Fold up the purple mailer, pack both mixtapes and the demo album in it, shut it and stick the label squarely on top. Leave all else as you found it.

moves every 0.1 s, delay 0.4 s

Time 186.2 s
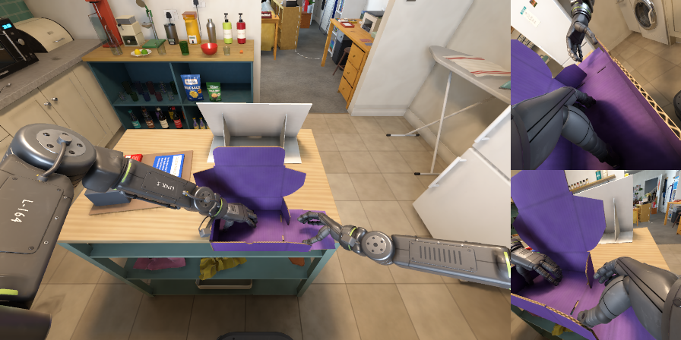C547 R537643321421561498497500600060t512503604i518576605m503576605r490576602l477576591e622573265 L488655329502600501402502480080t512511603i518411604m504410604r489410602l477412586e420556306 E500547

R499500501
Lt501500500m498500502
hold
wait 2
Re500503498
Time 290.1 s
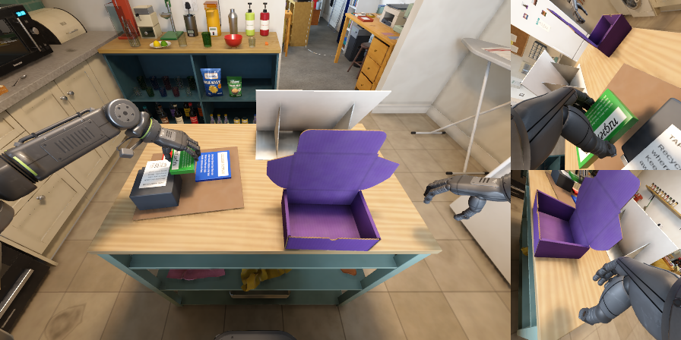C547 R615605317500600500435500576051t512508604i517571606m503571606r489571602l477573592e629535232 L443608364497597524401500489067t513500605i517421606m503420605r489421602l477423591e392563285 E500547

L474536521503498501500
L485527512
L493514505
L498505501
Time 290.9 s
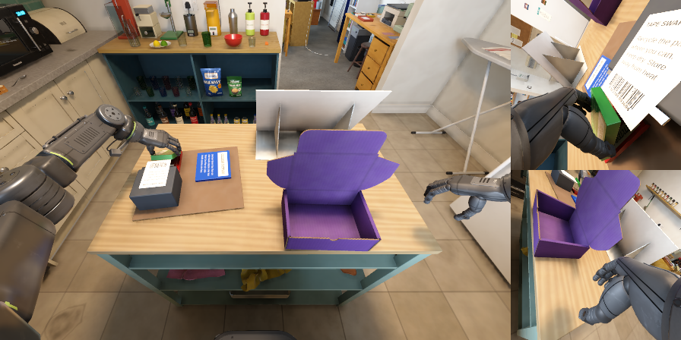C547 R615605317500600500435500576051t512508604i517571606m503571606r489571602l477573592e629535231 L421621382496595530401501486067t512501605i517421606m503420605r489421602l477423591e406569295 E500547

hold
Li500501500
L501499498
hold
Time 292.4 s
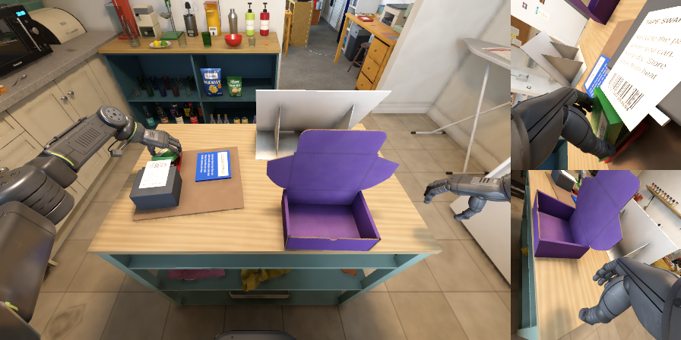C547 R615605317500600500435500576051t512508604i517571606m503571606r489571602l477573592e629535232 L421622382495595530401500486067t512500605i518420606m503420605r489421602l477423591e406569295 E500547

hold
Li500501500
Lt501498501
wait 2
Lt500498500
Li501501500
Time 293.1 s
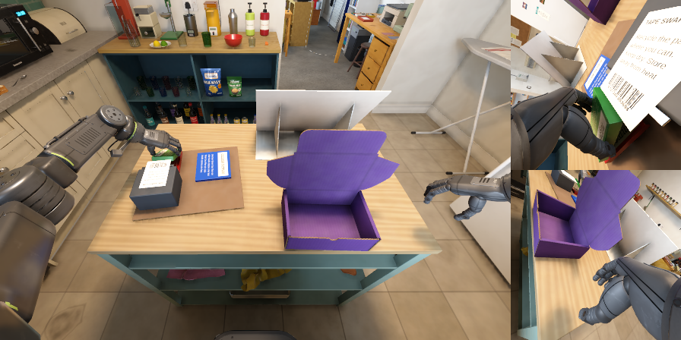C547 R615605317500600500435500576051t512508604i517571606m503571606r489571602l477573592e629535232 L421622382495595530401500486067t512500604i517421606m503420605r489421602l477423591e406569295 E500547

hold
hold
Lt499498500
hold
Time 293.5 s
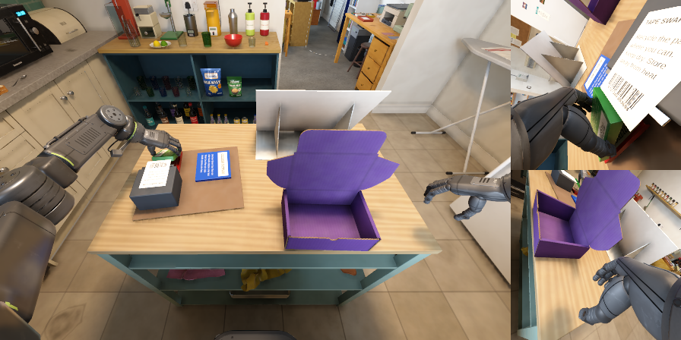C547 R615605317500600500435500576051t512508604i517571606m503571606r489571602l477573592e629535232 L421622382495595530401500486067t513500605i517421606m503420605r489421602l477423591e406569295 E500547

hold
Li499501500
hold
hold
hold
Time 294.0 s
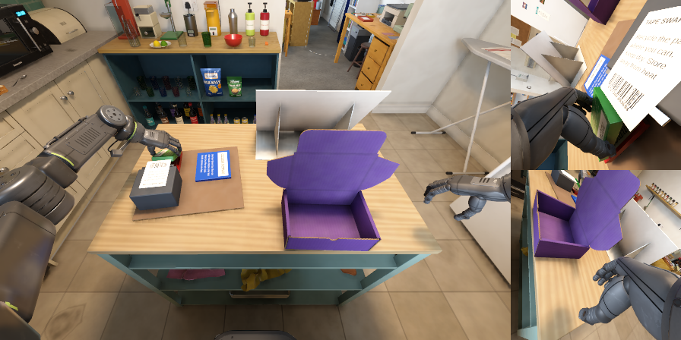C547 R615605317500600500435500576051t512508604i517571606m503571606r489571602l477573592e629535232 L421622382495595530401500486067t512500605i518421606m503420605r489421602l477423591e406569295 E500547

hold
hold
hold
hold
Li500502501
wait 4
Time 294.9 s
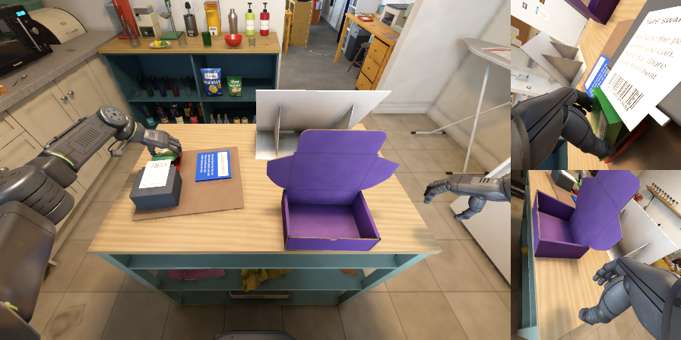C547 R615605317500600500435500576051t512508604i517571606m503571606r489571602l477573592e629535232 L421622382495595530401500486067t512500605i517421605m503420605r489421602l477423591e406569295 E500547

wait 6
Lt500498500
Li500502499
hold
hold
Li500501500
hold
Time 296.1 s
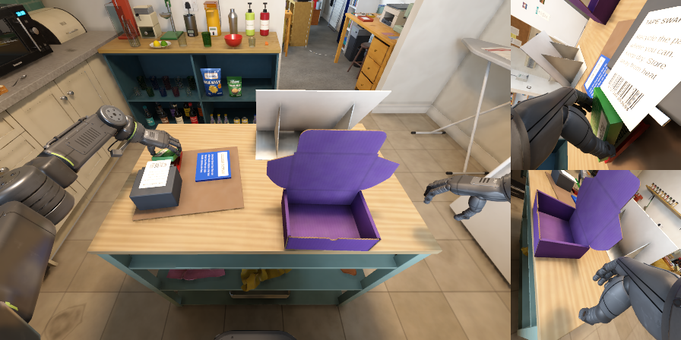C547 R615605317500600500435500576051t512508604i517571606m503571606r489571602l477573592e629535232 L421622382495595530401500486067t512501604i517421606m503420605r489421602l477423591e406569295 E500547

hold
Li500501501
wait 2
Lt501498500
hold
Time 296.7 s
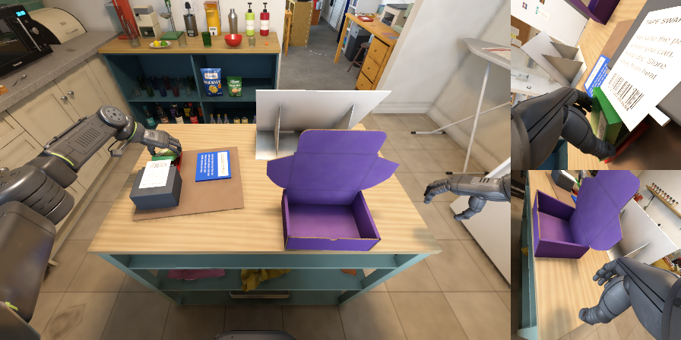C547 R615605317500600500435500576051t512508604i517571606m503571606r489571602l477573592e629535232 L421622382495595530401500486067t512500604i518421605m503420605r489421602l477423591e406569295 E500547

hold
hold
hold
hold
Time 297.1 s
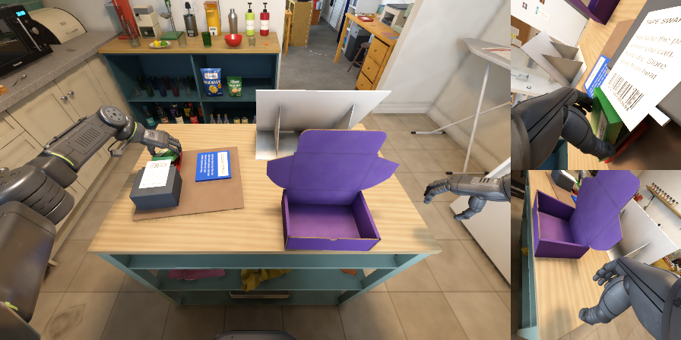C547 R615605317500600500435500576051t512508604i517571606m503571606r489571602l477573592e629535232 L421622382495595530401500486067t512500604i518421606m503420605r489421602l477423591e406569295 E500547

Lt499498500
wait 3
Lt500498501
hold
Li500502500
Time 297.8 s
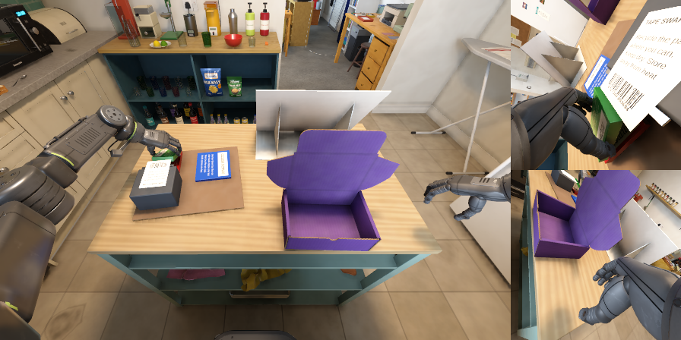C547 R615605317500600500435500576051t512508604i517571606m503571606r489571602l477573592e629535232 L421622382495595530401500486067t512500604i518421606m503420605r489421602l477423591e406569295 E500547

hold
Lt500498500
hold
hold
hold
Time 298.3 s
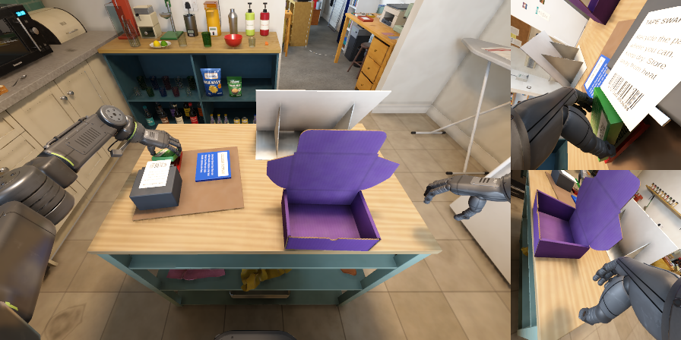C547 R615605317500600500435500576051t512508604i517571606m503571606r489571602l477573592e629535232 L421622382495595530401500486067t512500605i518421606m503420605r489421602l477423591e406569295 E500547

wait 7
Li499501500
hold
hold
Li500501501
hold
hold
hold
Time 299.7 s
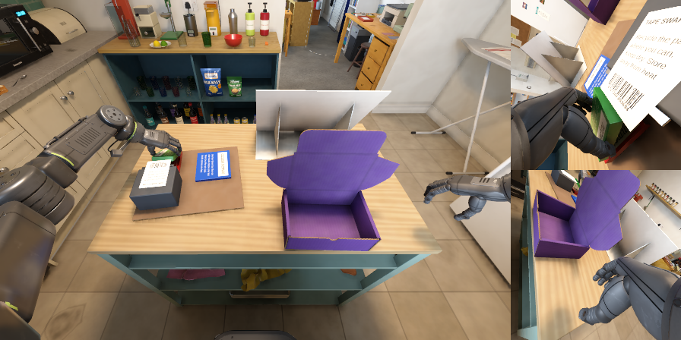C547 R615605317500600500435500576051t512508604i517571606m503571606r489571602l477573592e629535232 L421622382495595530401500486067t512500605i517421606m503420605r489421602l477423591e406569295 E500547

hold
hold
hold
hold
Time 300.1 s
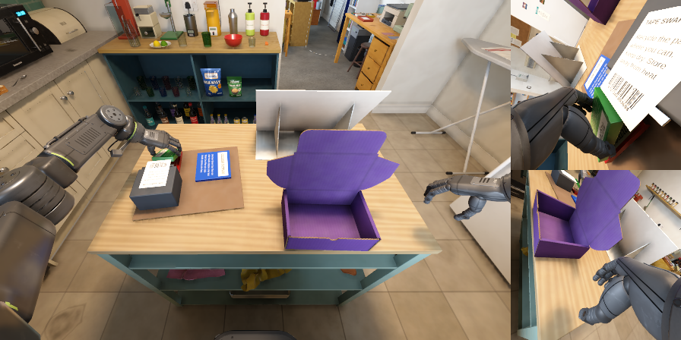C547 R615605317500600500435500576051t512508604i517571606m503571606r489571602l477573592e629535232 L421622382495595530401500486067t512500605i517420606m503420605r489421602l477423591e406569295 E500547

hold
Li501502499
Lt499498500
Li501502499
Li500502500
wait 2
Lt500498500
Li499501501
hold
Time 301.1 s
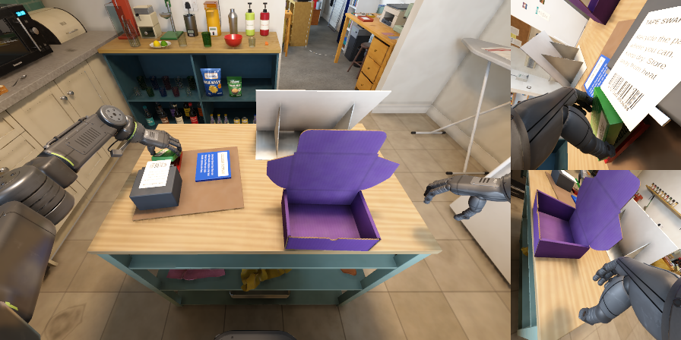C547 R615605317500600500435500576051t512508604i517571606m503571606r489571602l477573592e629535232 L421622382495595530401500486067t511500604i518421605m503420605r489421602l477423591e406569295 E500547

hold
hold
hold
Lt501498500
hold
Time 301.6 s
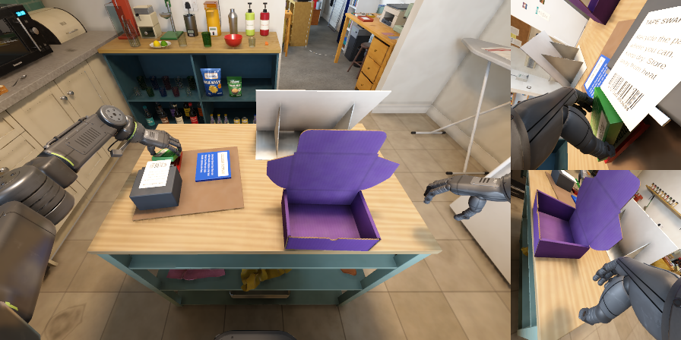C547 R615605317500600500435500576051t512508604i517571606m503571606r489571602l477573592e629535232 L421622382495595530401500486067t511500604i518421606m503420605r489421602l477423591e406569295 E500547

hold
Li500502500
hold
hold
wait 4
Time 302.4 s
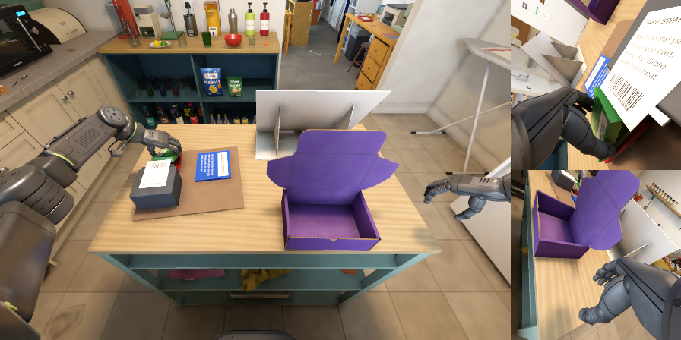C547 R615605317500600500435500576051t512508604i517571606m503571606r489571602l477573592e629535232 L421622382495595530401500486067t512500604i518421606m503420605r489421602l477423591e406569295 E500547

hold
hold
hold
hold
hold
hold
Lt499498500
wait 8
Lt501498501
hold
hold
hold
hold
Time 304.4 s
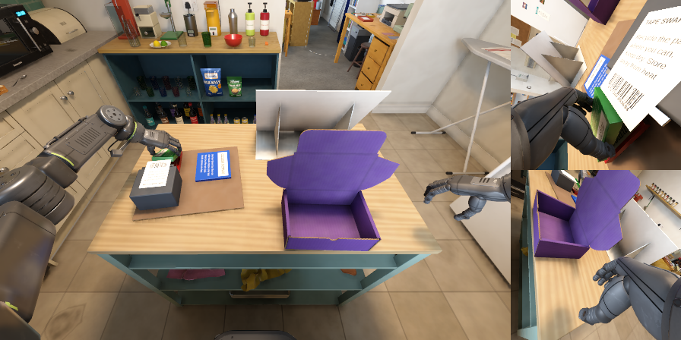C547 R615605317500600500435500576051t512508604i517571606m503571606r489571602l477573592e629535232 L421622382495595530401500486067t511500604i518421606m503420605r489421602l477423591e406569295 E500547

Lt500498500
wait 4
Li500501500
Lt499498500
Li500501501
hold
hold
hold
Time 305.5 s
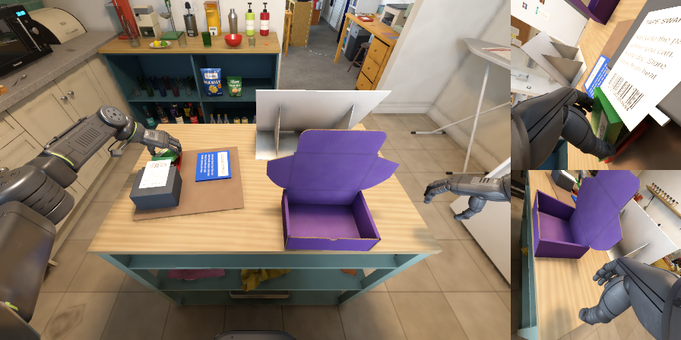C547 R615605317500600500435500576051t512508604i517571606m503571606r489571602l477573592e629535232 L421622382495595530401500486067t512500604i518421606m503420605r489421602l477423591e406569295 E500547

hold
Li500502500
hold
hold
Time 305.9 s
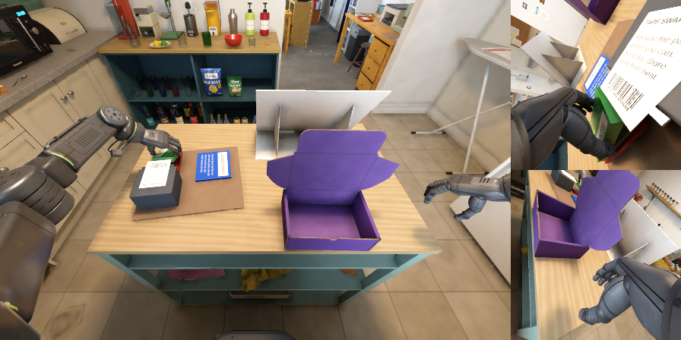C547 R615605317500600500435500576051t512508604i517571606m503571606r489571602l477573592e629535232 L421622382495595530401500486067t511500604i518420606m503420605r489421602l477423591e406569295 E500547

Lt501498500
Li499502499
hold
hold
hold
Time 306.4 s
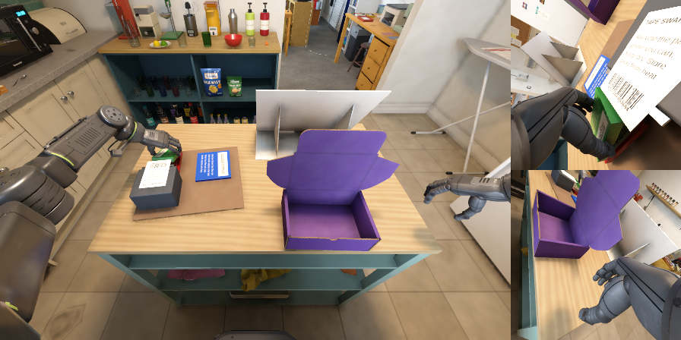C547 R615605317500600500435500576051t512508604i517571606m503571606r489571602l477573592e629535232 L421622382495595530401500486067t511500604i518421606m503420605r489421602l477423591e406569295 E500547

hold
Li500501501
Li501501501
hold
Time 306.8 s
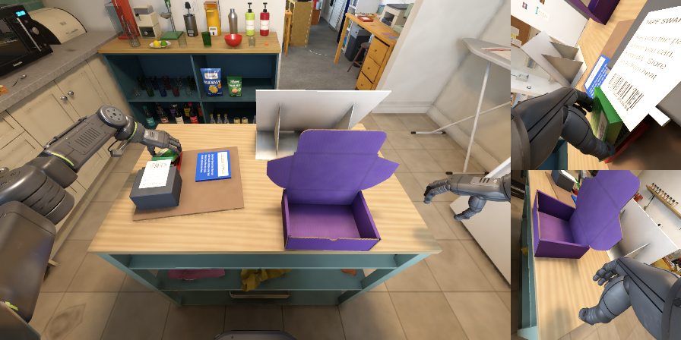C547 R615605317500600500435500576051t512508604i517571606m503571606r489571602l477573592e629535232 L421622382495595530401500486067t512500604i517421605m503420605r489421602l477423591e406569295 E500547

hold
hold
hold
hold
Lt499498500
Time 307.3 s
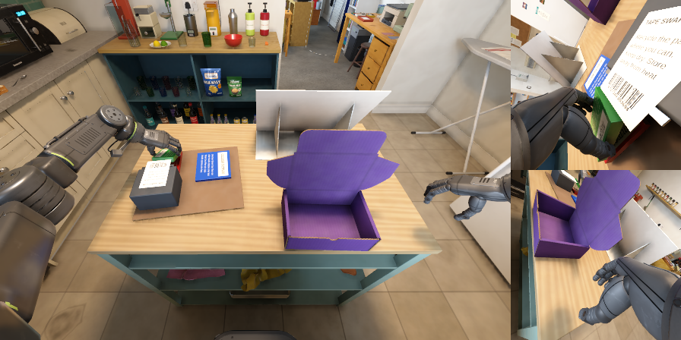C547 R615605317500600500435500576051t512508604i517571606m503571606r489571602l477573592e629535232 L421622382495595530401500486067t512500604i518420606m503420605r489421602l477423591e406569295 E500547

hold
hold
Li499502500
hold
Li499502501
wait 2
Li500503500
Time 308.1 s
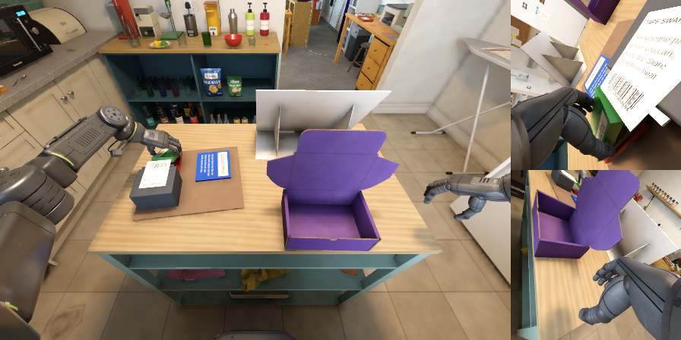C547 R615605317500600500435500576051t512508604i517571606m503571606r489571602l477573592e629535232 L421622382495595530401500486067t512500604i518421606m503420605r489421602l477423591e406569295 E500547

Lt501498501
hold
hold
hold
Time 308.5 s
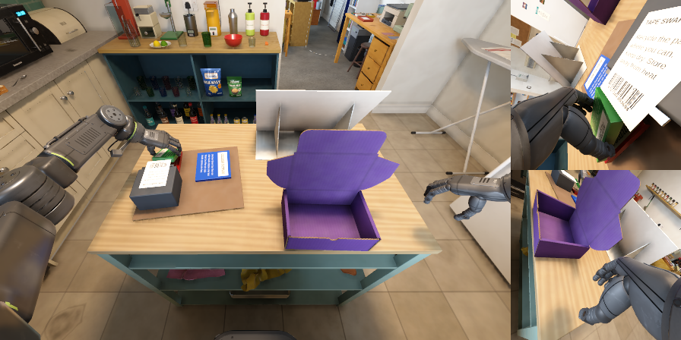C547 R615605317500600500435500576051t512508604i517571606m503571606r489571602l477573592e629535232 L421622382495595530401500486067t511500604i517420606m503420605r489421602l477423591e406569295 E500547

Lt500498500
hold
Li500501500
hold
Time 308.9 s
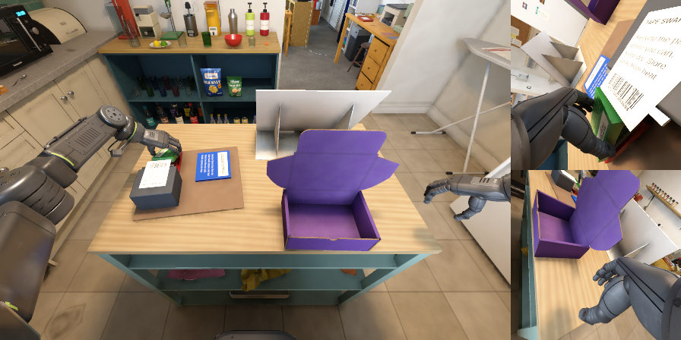C547 R615605317500600500435500576051t512508604i517571606m503571606r489571602l477573592e629535232 L421622382495595530401500486067t512501605i517421606m503420605r489421602l477423591e406569295 E500547

Lt500496502i500499500r501503500l500499500
Lt501488501i500504500m500503500r501505500l499500500
Lt501480500i500509501m501505500
Lt501478498i500512501m501507500r500502500
Li500513501
Lt501482499i499515501l501500500
L499498500t501486499i499511501m500504500
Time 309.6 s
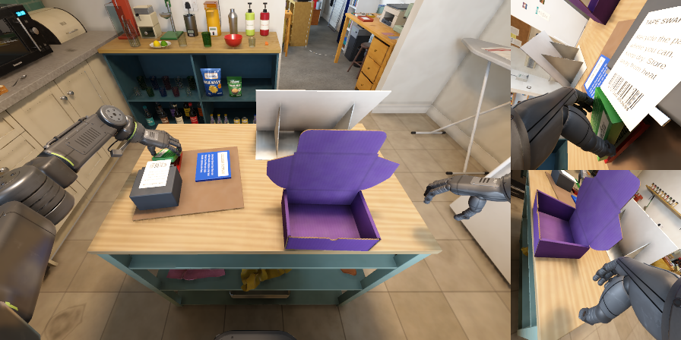C547 R615605317500600500435500576051t512508604i517571606m503571606r489571602l477573592e629535232 L421622382495595530401500486066t512499606i517420606m503420605r490423602l477423591e406569295 E500547

L500496502t501491500i498508501m500503500
L500492504t501494500i498506501m500502500
L501486506t501497500i499505500m501500500
L504477506t500498500i499504500
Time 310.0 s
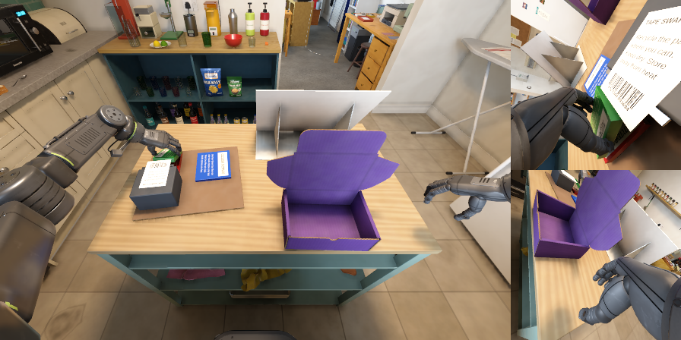C547 R615605317500600500435500576051t512508604i517571606m503571606r489571602l477573592e629535232 L421621382495595530401500486062t512496605i519419605m503422605r490425602l476423591e406569295 E500547

L510467502t500499500i500503500m501499500e497482502
L519461495501501500500t500499500m500498500
L530460484502501500500t500499500i500502501
L539467473502502500500t500499500m500499500
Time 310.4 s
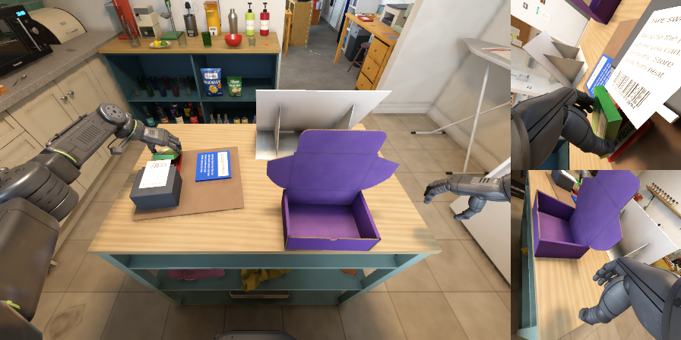C547 R615605317500600500435500576051t512508604i517571606m503571606r489571602l477573592e629535232 L421620384496595530401500486063t513497605i518419605m503423605r490425602l477423591e408568297 E500547

L546479462502502500500i500501500
L550491454502502500500t500497500i499504500m500501500
L552498449502502499500t500492500i499507500m500503500
L552500447502502499500t500493501i499506501m500502500e480497480
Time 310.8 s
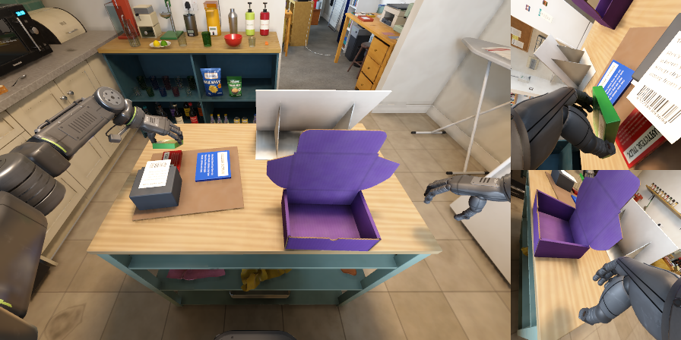C547 R615605317500600500435500576051t512508604i517571606m503571606r489571602l477573592e629535231 L427608383495595531401500486065t513498605i518419605m503421605r490425602l477423591e404563295 E500547

L552500447502503499500t500494500m500503500r500502500l500502501e484495483
L551500447t500495500i500504500m500501500
L552501447501503499500t500497500i500503500
L552501447501502499500
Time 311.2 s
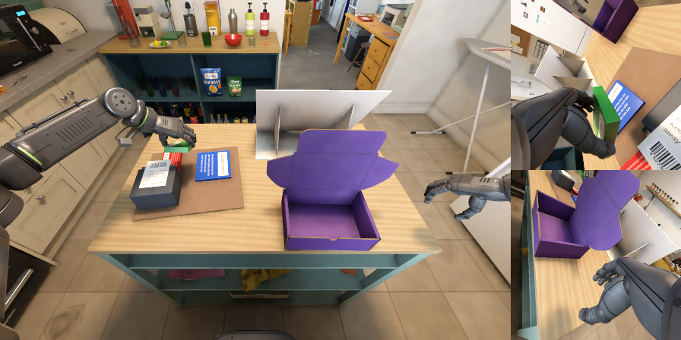C547 R615605317500600500435500576051t512508604i517571606m503571606r489571602l477573592e629535232 L443603371495594534401499488065t513498604i517420605m503422605r490425602l477423591e394561287 E500547

L552501447502502499500t500498500m500499500
L551500447502502499500i500502500
L551501448502503499500
L551500448502503499500
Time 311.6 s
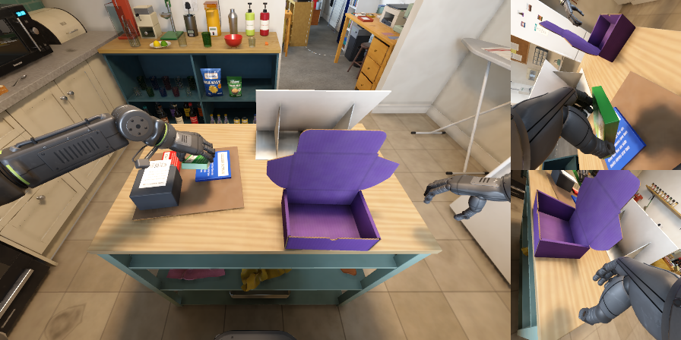C547 R615605317500600500435500576051t512508604i517571606m503571606r489571602l477573592e629535232 L460603354495593536400499490064t513498604i517420605m503423605r490427602l477425592e390560283 E500547

L551501448
L552500450502502499500t500498500e528509525
L554500455502502500500e537508531
L557500465502503500500
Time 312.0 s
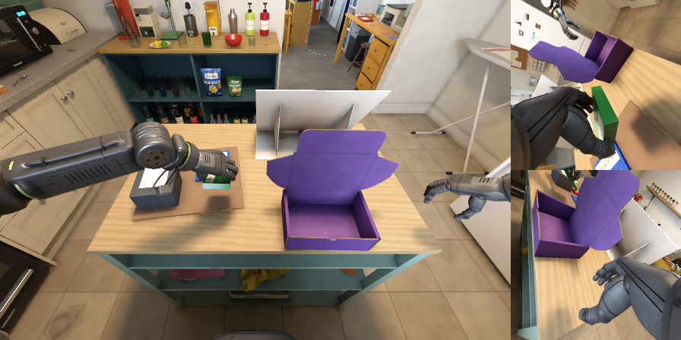C547 R615605317500600500435500576051t512508604i517571606m503571606r489571602l477573592e629535232 L477604337496592539400499492065t513499604i518420605m503423605r490427602l477425592e391561284 E500547

L562501478
L567502489502502499500
L570502496502502499500
L571502499
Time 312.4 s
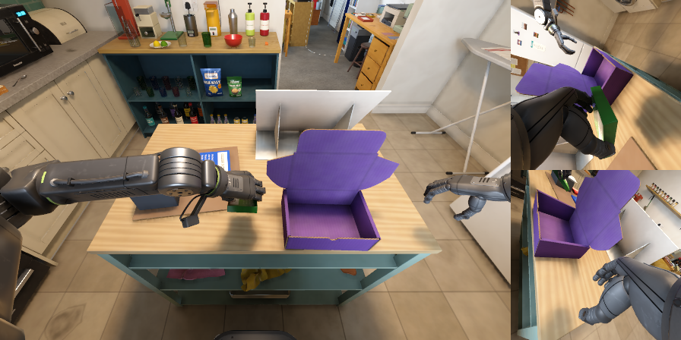C547 R615605318500600500435500576051t512508604i517571606m503571606r489571602l477573592e629535232 L493604323497591541400500494065t513499604i518420605m503423605r490427602l477425592e399564292 E500547

L571502500502502499500
L570502501e572503512
L570504503502502499500e571502506
L567505505e568501501
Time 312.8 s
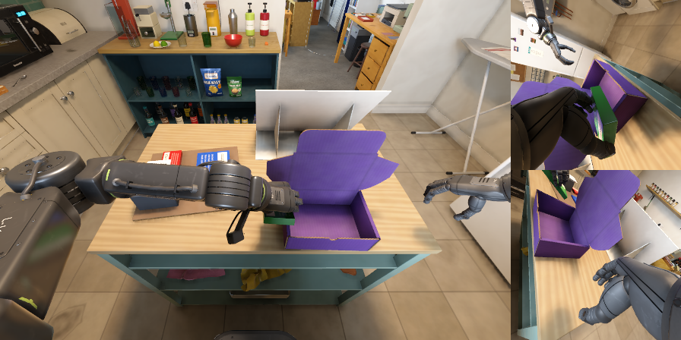C547 R615605317500600500435500576051t512508604i517571606m503571606r489571602l477573592e629535232 L517605316498590543400499497065t513499604i518420605m503423605r490427602l477425592e420567304 E500547

L560506507e559501497
L547505506
L528502505501500499500
L512501502
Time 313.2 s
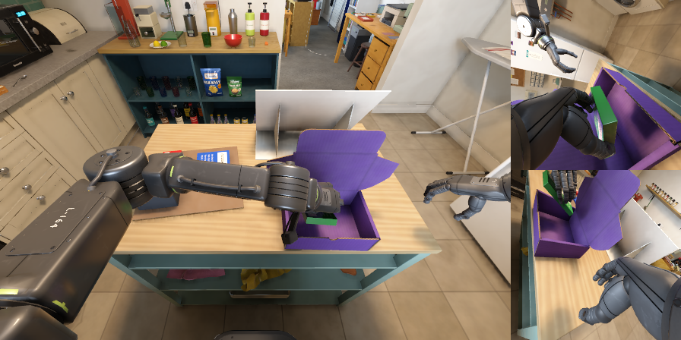C547 R615605317500600500435500576051t512508604i517571606m503571606r489571602l477573592e628535232 L540606317499590544400500498065t513499604i518420605m503423605r490427602l477425592e444569309 E500547

hold
hold
L499499500
hold
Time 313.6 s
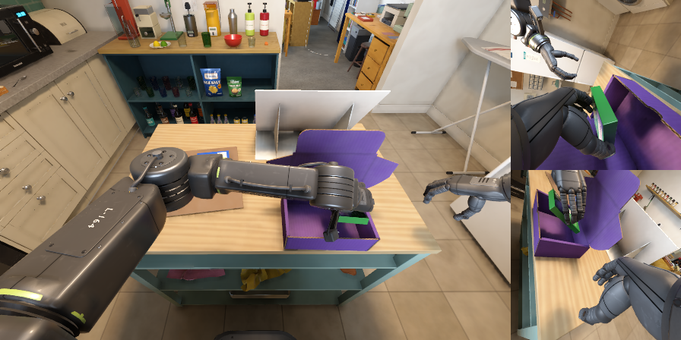C547 R615605317500600500435500576051t512508604i517571606m503571606r489571602l477573592e628535232 L558608319499590545400499499065t513499604i518420605m503423605r490427602l477425592e460569308 E500547

hold
hold
hold
L498499499
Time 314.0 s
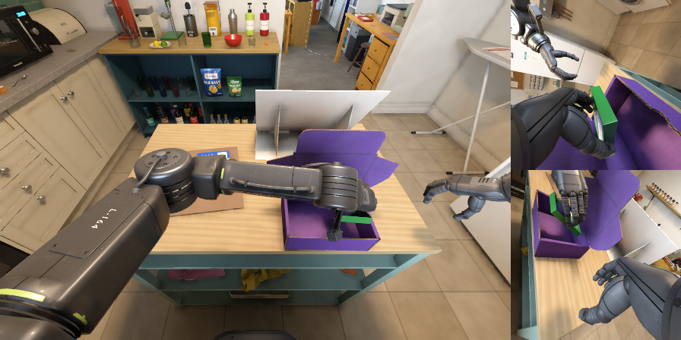C547 R615605317500600500435500576051t512508604i517571606m503571606r489571602l477573592e628535232 L559608320500589545400500499065t513499604i518420605m503423605r490427602l477425592e461569308 E500547

hold
L498499499
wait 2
L498502500502500500500
L498506501503499500500
L498515502506499500500
L499524502509498500500
L499533501508499500500e503530491
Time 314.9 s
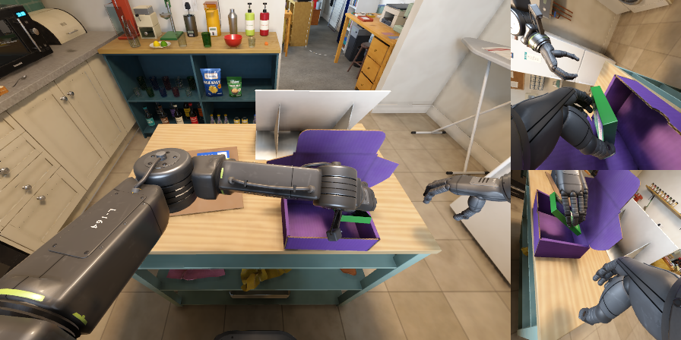C547 R615605317500600500435500576051t512508604i517571606m503571606r489571602l477573592e628535232 L559608320500589545400500499065t513499604i518420605m503423605r490427602l477425592e461569308 E500547

L499539500506499500500e502536488
L499538499e501538486
L499533499e500535485
L499526499e500527488
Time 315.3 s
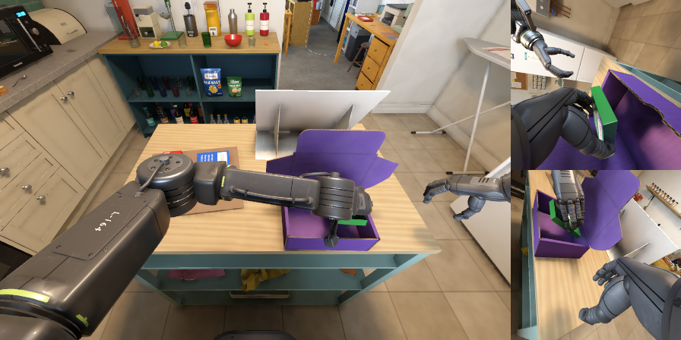C547 R615605317500600500435500576051t512508604i517571606m503571606r489571602l477573592e628535232 L558614321499586551400500498065t513499604i518420605m503423605r490427602l477425592e461572307 E500547

L499520499
L499516499
L499513498
L499510499
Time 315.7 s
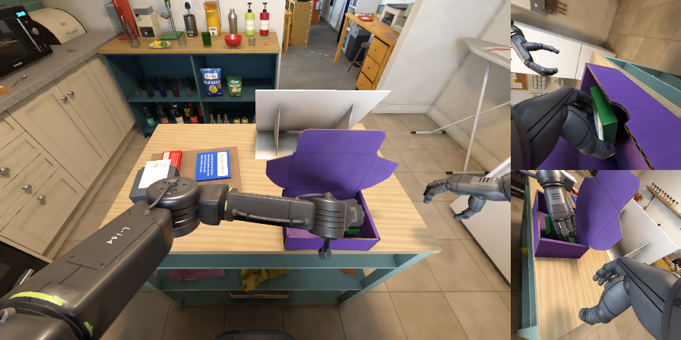C547 R615605317500600500435500576051t512508604i517571606m503571606r489571602l477573592e628535232 L558626321498584554400500497065t513499604i518420605m503423605r490427602l477425592e461583303 E500547

L499507499
hold
hold
hold
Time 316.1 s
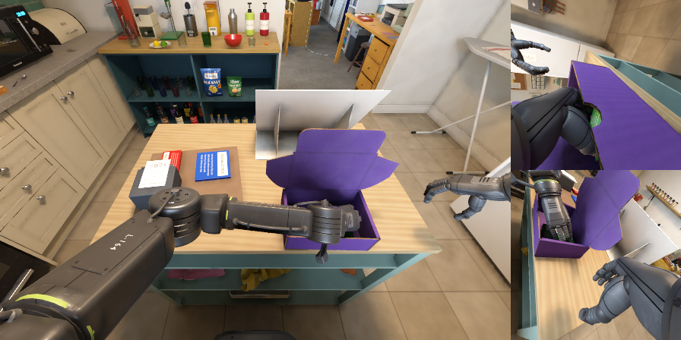C547 R615605317500600500435500576051t512508604i517571606m503571606r489571602l477573592e628535232 L558631321498584554400500497065t513499604i518420605m503423605r490427602l477425592e461588301 E500547

Lt500499500i500501500
L498501499e500506496
Lt500501500i500499500r500499500e500509494
L498502499i500499500m500498500r500498500l500499500
Lt500503500i500498500m500497500r500497500l500498499e500507495
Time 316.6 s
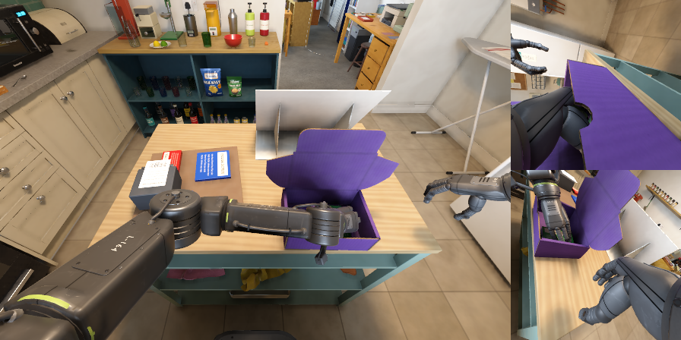C547 R615605318500600500435500576051t512508604i517571606m503571606r489571602l477573592e628535232 L559632321499584554400500497065t513499604i517420605m503422605r490427602l477425592e461589300 E500547

L498501500t500503500i500497500m500497500r500497500l500497499
Lt500506500i500494500m500495500r500493500l500493497
Lt500506500i500496500m501494500r500491500l499491496
Lt500504500i500499500m501496500r500492500
